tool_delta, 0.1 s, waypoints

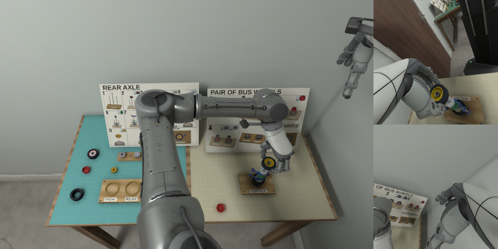R 372 354 410, 0 100 0, 40 0 92, 104, tips 9 -10 133, 25 112 135, 7 113 135, -11 113 131. L 287 714 367, 0 100 0, -54 0 84, 42, tips 14 -21 134, 26 -79 135, 7 -79 135, -11 -47 60. Base. Camera 908, -1 80 60, 100 1 0

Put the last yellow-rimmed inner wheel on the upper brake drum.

R500500500500500500500 L500500500500500500485t501483497i499508498m500509497r500500500 B500500499
